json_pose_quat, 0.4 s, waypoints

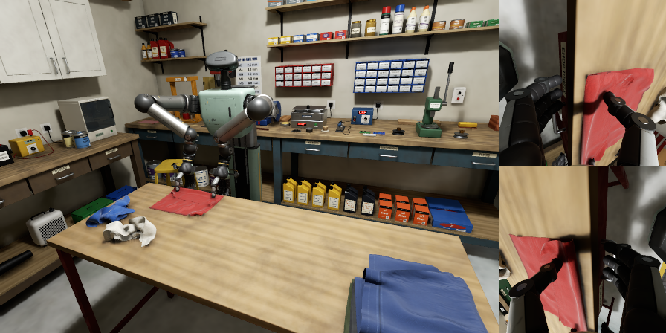R 453 -92 842, 49 1 -87, -87 -1 -49, 64, tips 0 -41 145, 23 40 146, 0 40 147, -23 40 147. L 450 129 844, 49 -1 -87, 87 1 49, 64, tips 0 41 145, 23 -40 146, 0 -40 147, -23 -40 146. Base. Camera 1435 801 1463, -83 -41 -37, -42 91 -5
{"right": {"position": [0.453, -0.092, 0.842], "rotation": [0.183, -0.686, 0.681, -0.179], "gripper": 0.064, "thumb": [0.000, -0.041, 0.145], "index": [0.023, 0.040, 0.146], "middle": [0.000, 0.040, 0.147], "ring": [-0.023, 0.040, 0.147]}, "left": {"position": [0.450, 0.129, 0.844], "rotation": [0.184, 0.682, 0.685, 0.178], "gripper": 0.064, "thumb": [0.000, 0.041, 0.145], "index": [0.023, -0.040, 0.146], "middle": [0.000, -0.040, 0.147], "ring": [-0.023, -0.040, 0.146]}, "base": [0.000, 0.000, 0.000]}

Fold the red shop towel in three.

{"right": {"position": [0.454, -0.093, 0.840], "rotation": [0.183, -0.689, 0.678, -0.178], "ring": [-0.023, 0.039, 0.147]}, "left": {"position": [0.451, 0.128, 0.842], "index": [0.023, -0.039, 0.147], "ring": [-0.023, -0.040, 0.147]}}
